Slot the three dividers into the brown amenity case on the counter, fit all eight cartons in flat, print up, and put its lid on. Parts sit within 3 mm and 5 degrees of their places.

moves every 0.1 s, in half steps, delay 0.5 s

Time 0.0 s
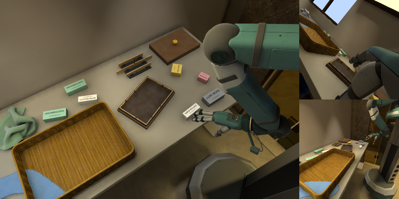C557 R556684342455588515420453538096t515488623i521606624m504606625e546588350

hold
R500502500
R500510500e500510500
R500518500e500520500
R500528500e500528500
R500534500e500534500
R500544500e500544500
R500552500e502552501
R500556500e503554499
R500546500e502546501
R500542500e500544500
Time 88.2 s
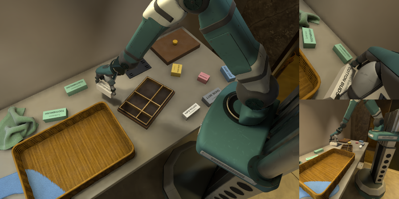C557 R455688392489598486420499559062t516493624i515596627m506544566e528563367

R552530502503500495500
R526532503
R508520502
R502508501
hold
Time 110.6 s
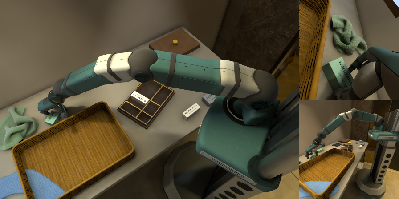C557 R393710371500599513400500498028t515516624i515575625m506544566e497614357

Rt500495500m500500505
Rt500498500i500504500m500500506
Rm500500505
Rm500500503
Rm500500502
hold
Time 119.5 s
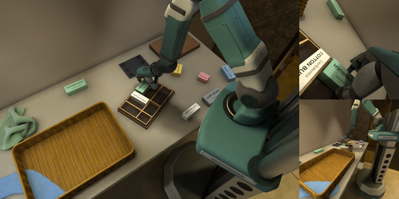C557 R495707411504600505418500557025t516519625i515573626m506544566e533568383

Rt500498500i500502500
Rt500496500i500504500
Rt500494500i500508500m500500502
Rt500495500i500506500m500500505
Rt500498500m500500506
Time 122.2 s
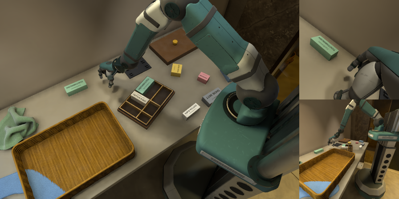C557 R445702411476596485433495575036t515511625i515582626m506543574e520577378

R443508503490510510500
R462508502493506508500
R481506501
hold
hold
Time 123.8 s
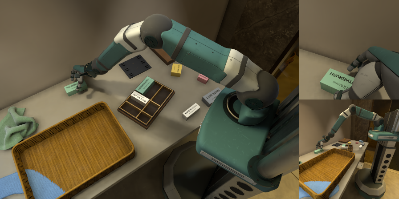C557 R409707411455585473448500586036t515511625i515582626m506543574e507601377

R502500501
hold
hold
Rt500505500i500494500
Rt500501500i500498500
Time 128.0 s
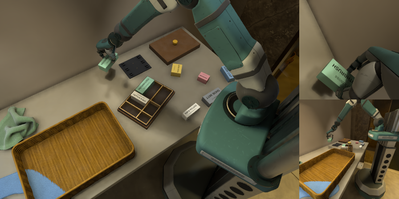C557 R452684432502600506414498551025t515518624i515573625m506543567e528570381

B491500506
B476500515
R504496497500500500500 B460499527
R506494494 B449498537
B446498539
B449498534
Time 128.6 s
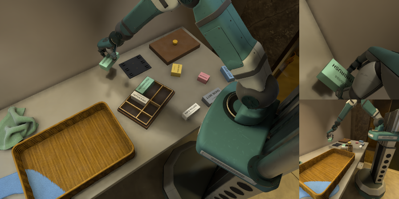C557 R452684433502600506414499551026t515518624i515573625m506544566e529570381

B459498528
B474499518
R496502503 B488499505
B487499495
B473500490
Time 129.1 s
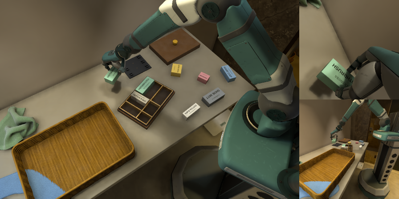C557 R461684409502600507410499543026t516518625i515573625m506544567e543570365

B457500487
B447500486
B443500486
B446500485
B455500487
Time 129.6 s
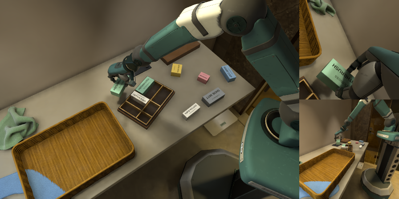C557 R468684396502600507407499538026t516518625i515573625m506544567e553570355

B469500490
B485500495
hold
hold
hold
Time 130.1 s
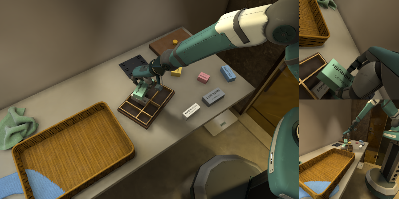C557 R496684391502600507409499542026t516518625i515573625m506544567e577570347

R503498499
hold
hold
R500518521497506501500
R501534544495514502500
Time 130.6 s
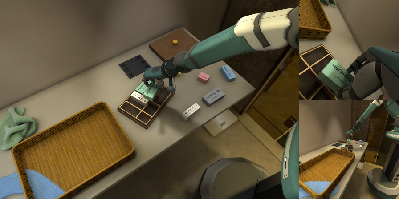C557 R505684390502600506410499544026t516518625i515573625m506544567e585570345

R502550563494520503500
R501554567494520503500
R504548550496514503500
R502536529499508502500
R501520514499504502500
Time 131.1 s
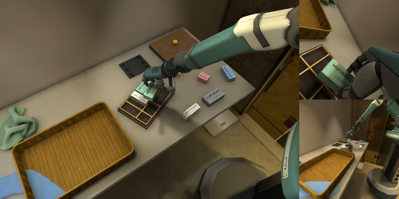C557 R505685391502600506411499545026t516518625i515573625m506544567e585571345

hold
hold
hold
hold
R500504500501498498500
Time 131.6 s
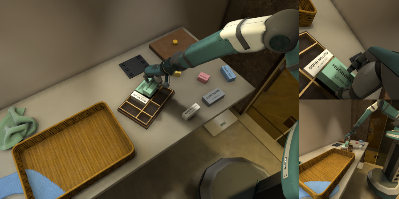C557 R505697403501600501418500557026t516518625i515573625m506544567e581582354

R500506500502496497500
R500506500
R500504500
R500508500
R500512500
R499516502
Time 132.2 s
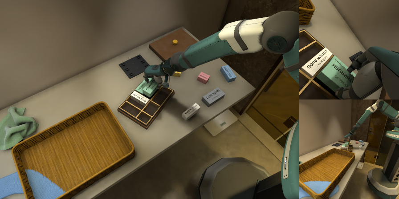C557 R505698404501600501418500557026t516518625i515573625m506544567e580583354

R498514503
R499512502
R500510500
R500510500
R500510500
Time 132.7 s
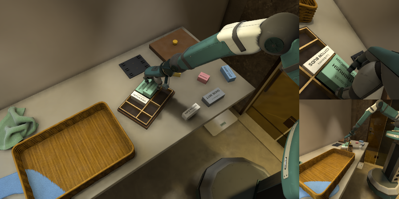C557 R505701404502600501417501556026t516518625i515573625m506544567e580584355

R501508498
R501504498
hold
hold
Rt500503500i500498500
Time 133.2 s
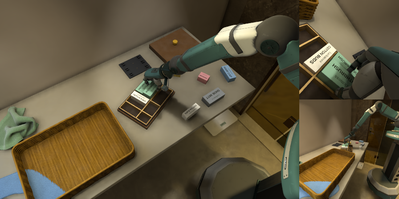C557 R505704405502600501417501556026t516518625i515573625m506544567e579587356

Rt500499500i500499500
Rt500498500i500502500
Rt500496500i500504500
Rt500496500i500505500
Ri500504500m500500501
Ri500503500m500499504
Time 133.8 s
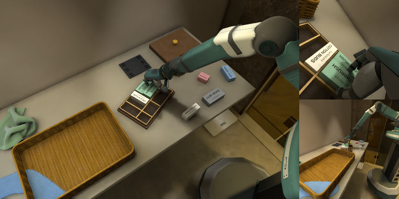C557 R505705404502600501417501556026t516518625i515573625m506544567e578587356

Ri500502500m500499505
Rm500500505
Rt500501500i500501500m500500504
hold
Rm500500502
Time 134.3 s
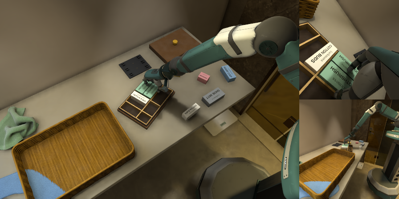C557 R505705404502600501417501556033t515513625i515578625m506544567e578587356

hold
R508490502t500488500i500512500
R519472506500502500500t500478499i500521500
R551468515500508500500t500476498i500521499
R593484527500514500500i500515498
R624498537500518500500
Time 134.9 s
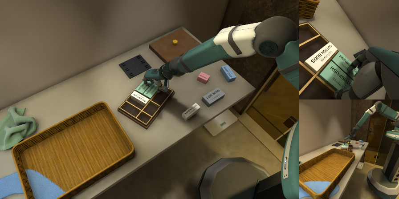C557 R505705404502600501417501556033t515513625i515580625m506543574e578587356

R633504540501520498500
R635504541501522498500
R637504542501524498500
R639504543501524498500
R641504542501526498500
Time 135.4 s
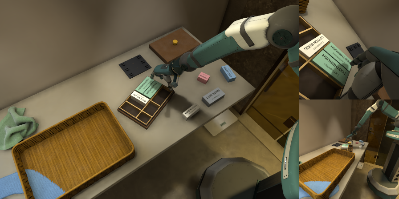C557 R518701408502600502421500562069t515489623i515604624m506544574e584580357

R640504542501528498500
R639504543501528498500
R640504544501528498500
R639506543501528498500
R629504540501528498500
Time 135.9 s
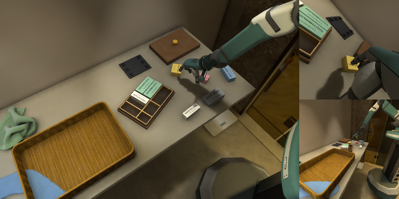C557 R553701419502600502435500576071t515488623i515605624m506544574e598573363

R614504534501524498500
R590504528501518498500
R564508520501512498500
R539508513500508500500
hold
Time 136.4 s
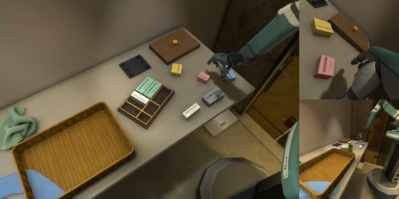C557 R587703429503600502457500590071t515488623i515605624m506544574e614570370

hold
hold
R502500501
hold
R502500501
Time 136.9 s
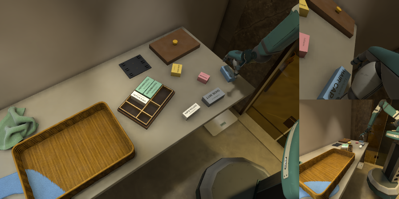C557 R604704434504600502469499595071t515488623i515605624m506544574e623570374

R502500501
R502500501500500500500
hold
hold
hold
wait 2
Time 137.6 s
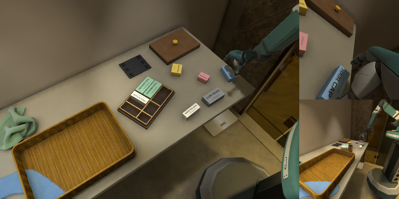C557 R605704434504600502469499595071t515488623i515605624m506544574e624570374

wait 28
R499504497
R498506495
R498508492
R498510495
R499516497
R500522500
R500522500
R500516500
R500508500500500500500
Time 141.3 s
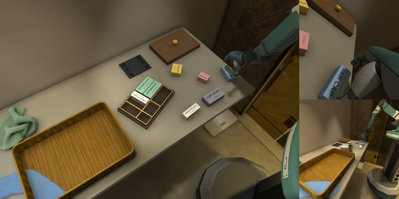C557 R605705434504600502469500595071t515488623i515605624m506544574e624571374

R500504500
hold
hold
R500500500
hold
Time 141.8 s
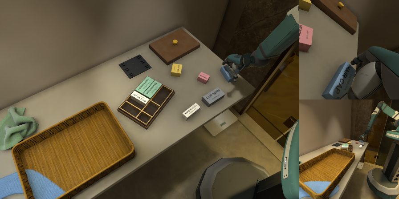C557 R604710433504600502469500595071t515488623i515605624m506544574e623574377

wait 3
Rt500510502i500490502
hold
Rt500509501i500491501
Rt500502500i500499500
Rt500504501i500496501m500500499
Rt500505501i500495501m500500497
R500500500500506504500t500507501i500493501
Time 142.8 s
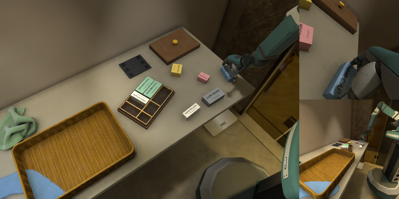C557 R604710433504600502469500595065t515492624i515600625m506544574e623575377

R502502501497522514500m500500497
R503502502495536525500m500500497
R506500501495544529500m500500497
R507502499498544533500m500500497
R507502499500542532500
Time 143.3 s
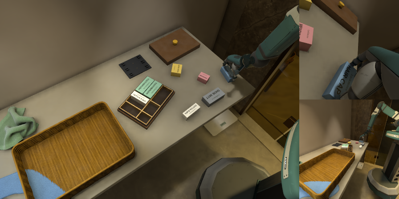C557 R604710433504600502469500595059t515496624i515597625m506544573e623575377

R506502497503540531500
R506502497504534530500
R500494496503524523500
R490474494
R468456487502494501500m500500499
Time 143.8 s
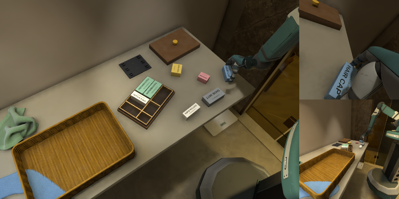C557 R605711433480598501503499600058t515497624i515596625m506544568e624576378

R433452472500478496500
R401456460499468493500
R382464452499464493500
R375472448501462494500
R372482446501462494500
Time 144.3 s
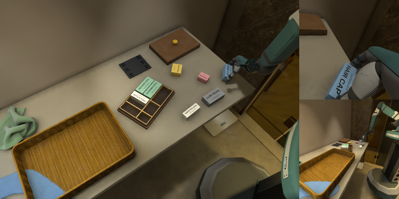C557 R603707433463592509523500597058t515497624i515596625m506544568e625576378

R369490447501462494500
R367496446501462494500
R368496445501462494500
R369496443501462494500
R368496442501464494500
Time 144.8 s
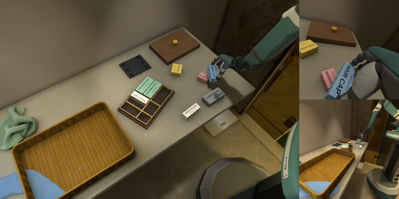C557 R578698421467595499494499600058t515497624i515596625m506544567e614567367

R368496442503464495500
R369498443503466495500
R369496443503466495500
R370498441503468495500
R370498441505468496500
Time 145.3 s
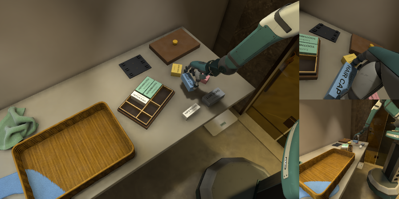C557 R546696408475596491461499592058t515497624i515596625m506544567e600568359

R373500440505470496500
R375500441505472496500
R383504446504474497500
R400512453504478497500
R422518463503484499500
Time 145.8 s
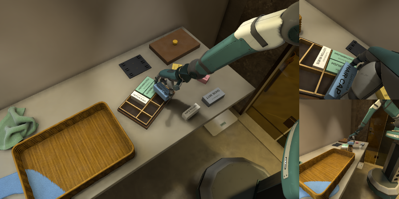C557 R513696393484598487436500577058t515497624i515596625m506544567e587573351

R450522474503490499500
R474522485
R490514494
hold
R500500500500500500500
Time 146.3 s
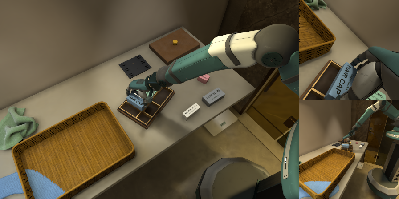C557 R485697380491599488420500560058t515497624i515596625m506544567e574584344

hold
hold
hold
R500504500499502502500
R500508500
R500510500
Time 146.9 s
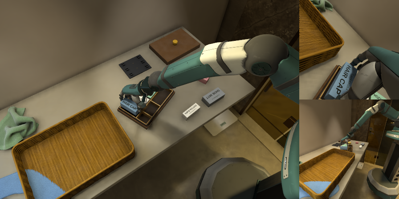C557 R479701377492599488418500557058t515497624i515596625m506544567e570590343

hold
R500504500
R500508500
R500514500
R500516500
R500518500
